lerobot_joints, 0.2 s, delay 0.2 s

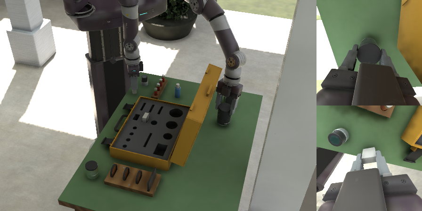R joints -40 24 86 69 -8 1 -22, 247 -33 54, 0 0 -100, 94 -33 0, 35. L joints 7 93 -10 51 16 43 -80, 621 217 84, 10 -18 -98, -88 -48 0, 57. Torso joints 978. Base. Camera 1636 -635 1177, -68 36 -64, 47 88 0
{"right_j1.pos": -40.0, "right_j2.pos": 24.2, "right_j3.pos": 86.1, "right_j4.pos": 68.9, "right_j5.pos": -8.0, "right_j6.pos": 0.8, "right_j7.pos": -22.5, "right_grip.pos": 37, "left_j1.pos": 7.1, "left_j2.pos": 93.3, "left_j3.pos": -10.0, "left_j4.pos": 50.6, "left_j5.pos": 16.4, "left_j6.pos": 42.6, "left_j7.pos": -80.4, "left_grip.pos": 60, "t1.pos": 978.1, "forward.pos": 0.0, "left.pos": 0.0, "turn_left.pos": 0.0}

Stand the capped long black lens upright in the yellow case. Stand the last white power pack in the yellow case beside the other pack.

{"right_j1.pos": -25.6, "right_j2.pos": 25.7, "right_j3.pos": 67.4, "right_j4.pos": 85.5, "right_j5.pos": 0.4, "right_j6.pos": 1.3, "right_j7.pos": -38.7, "right_grip.pos": 31, "left_j1.pos": 11.2, "left_j2.pos": 76.3, "left_j3.pos": -2.6, "left_j4.pos": 74.2, "left_j5.pos": 31.7, "left_j6.pos": 33.0, "left_j7.pos": -106.3, "left_grip.pos": 53, "t1.pos": 978.3, "forward.pos": 0.0, "left.pos": -0.1, "turn_left.pos": 0.0}
